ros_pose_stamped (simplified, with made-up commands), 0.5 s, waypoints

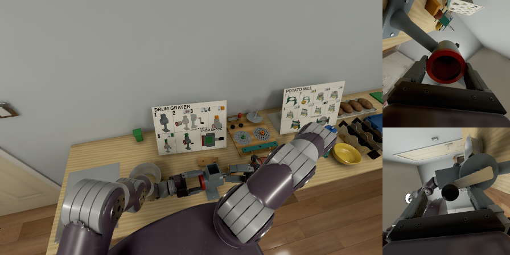R 239 -304 228, 38 93 1, 0 1 -100, 94. L 288 -195 148, -15 -99 0, 50 -7 86, 82. Base. Camera 12 -32 931, 58 -24 -78, -38 -92 0
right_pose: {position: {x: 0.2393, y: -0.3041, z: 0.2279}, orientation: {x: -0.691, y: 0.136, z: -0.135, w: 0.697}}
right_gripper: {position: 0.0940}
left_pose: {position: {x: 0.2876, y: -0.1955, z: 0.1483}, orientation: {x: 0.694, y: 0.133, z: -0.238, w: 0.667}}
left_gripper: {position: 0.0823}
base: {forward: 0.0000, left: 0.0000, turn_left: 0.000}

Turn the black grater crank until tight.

right_pose: {position: {x: 0.2893, y: -0.3140, z: 0.2279}, orientation: {x: -0.690, y: 0.135, z: -0.136, w: 0.698}}
left_pose: {position: {x: 0.2859, y: -0.1951, z: 0.1455}, orientation: {x: 0.697, y: 0.131, z: -0.239, w: 0.663}}
left_gripper: {position: 0.0760}
base: {forward: -0.0001, left: -0.0001, turn_left: 0.000}
